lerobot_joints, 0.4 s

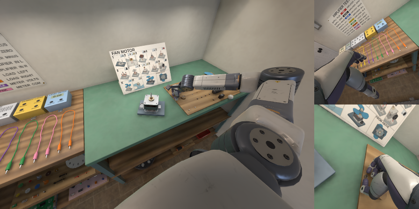R joints 95 86 -116 109 47 -49 67, 496 -480 6, 0 1 -100, 92 -40 -1, 8, tips 17 30 107, 18 63 108, 6 43 74, -10 40 66, -21 39 60. L joints 93 96 -54 126 94 -90 31, 380 400 304, 0 0 -100, -100 0 0, 96, tips 15 12 123, 21 -106 124, 4 -106 125, -13 -107 122, -28 -104 102. Torso joints 618. Base. Camera 114 -47 529, 55 -40 -73, -59 -81 0
{"right_j1.pos": 95.0, "right_j2.pos": 85.6, "right_j3.pos": -116.2, "right_j4.pos": 109.5, "right_j5.pos": 47.2, "right_j6.pos": -49.4, "right_j7.pos": 67.2, "right_grip.pos": 8, "right_thumb_x.pos": 17.1, "right_thumb_y.pos": 30.2, "right_thumb_z.pos": 106.7, "right_index_x.pos": 17.7, "right_index_y.pos": 63.1, "right_index_z.pos": 108.0, "right_middle_x.pos": 6.2, "right_middle_y.pos": 43.4, "right_middle_z.pos": 74.1, "right_ring_x.pos": -9.7, "right_ring_y.pos": 40.1, "right_ring_z.pos": 66.4, "right_little_x.pos": -21.3, "right_little_y.pos": 39.2, "right_little_z.pos": 59.8, "left_j1.pos": 92.5, "left_j2.pos": 96.1, "left_j3.pos": -53.6, "left_j4.pos": 126.4, "left_j5.pos": 94.0, "left_j6.pos": -89.6, "left_j7.pos": 31.4, "left_grip.pos": 100, "left_thumb_x.pos": 15.1, "left_thumb_y.pos": 12.0, "left_thumb_z.pos": 123.1, "left_index_x.pos": 21.1, "left_index_y.pos": -105.7, "left_index_z.pos": 124.2, "left_middle_x.pos": 4.0, "left_middle_y.pos": -106.2, "left_middle_z.pos": 125.3, "left_ring_x.pos": -12.5, "left_ring_y.pos": -106.9, "left_ring_z.pos": 121.5, "left_little_x.pos": -28.1, "left_little_y.pos": -104.4, "left_little_z.pos": 102.2, "t1.pos": 617.7, "forward.pos": 0.0, "left.pos": 0.0, "turn_left.pos": 0.0}

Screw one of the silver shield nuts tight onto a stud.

{"right_j1.pos": 94.6, "right_j2.pos": 85.3, "right_j3.pos": -116.3, "right_j4.pos": 109.1, "right_j5.pos": 46.8, "right_j6.pos": -49.0, "right_j7.pos": 67.6, "right_grip.pos": 5, "right_thumb_x.pos": 17.1, "right_thumb_y.pos": 35.2, "right_thumb_z.pos": 106.5, "right_index_x.pos": 17.9, "right_index_y.pos": 59.2, "right_index_z.pos": 108.3, "right_middle_x.pos": 6.1, "right_middle_y.pos": 43.4, "right_middle_z.pos": 74.2, "right_ring_x.pos": -9.8, "right_ring_y.pos": 40.2, "right_ring_z.pos": 65.9, "right_little_x.pos": -21.1, "right_little_y.pos": 39.4, "right_little_z.pos": 59.5, "left_j1.pos": 92.5, "left_j2.pos": 96.1, "left_j3.pos": -53.6, "left_j4.pos": 126.4, "left_j5.pos": 94.0, "left_j6.pos": -89.7, "left_j7.pos": 31.5, "left_grip.pos": 100, "left_thumb_x.pos": 15.1, "left_thumb_y.pos": 12.0, "left_thumb_z.pos": 123.1, "left_index_x.pos": 21.1, "left_index_y.pos": -105.7, "left_index_z.pos": 124.2, "left_middle_x.pos": 4.0, "left_middle_y.pos": -106.2, "left_middle_z.pos": 125.3, "left_ring_x.pos": -12.5, "left_ring_y.pos": -106.9, "left_ring_z.pos": 121.5, "left_little_x.pos": -28.1, "left_little_y.pos": -104.4, "left_little_z.pos": 102.2, "t1.pos": 617.6, "forward.pos": 0.0, "left.pos": -0.1, "turn_left.pos": 0.0}
